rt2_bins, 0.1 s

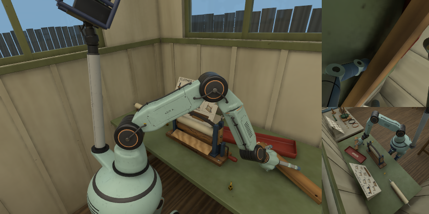R 502 -433 32, 75 -26 -61, 54 -31 79, 112, tips 0 -17 147, 76 44 144, -76 44 144. Base. Camera -347 -580 740, 57 68 -45, 74 -67 -8

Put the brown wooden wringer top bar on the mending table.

0 128 128 130 129 130 128 54 128 128 128 128 128 128 128 128 128 128 128 128
